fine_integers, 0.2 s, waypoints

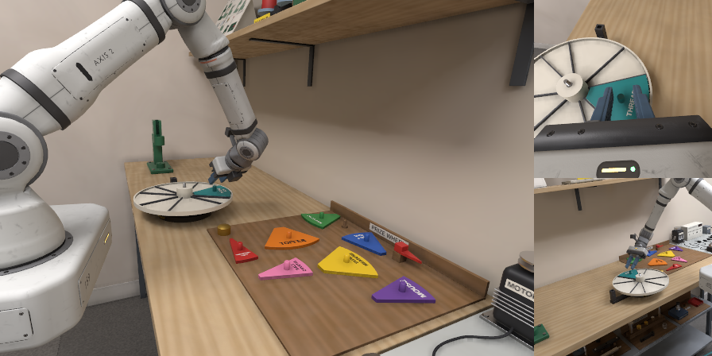R 437 433 103, -33 71 -62, 91 42 0, 29. Camera 315 -546 374, 27 93 -26, 96 -27 3
43674,43308,10292,-12465,-19404,-6024,2937

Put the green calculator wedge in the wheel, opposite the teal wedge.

48086,40433,11200,-14609,-18227,-7068,3137
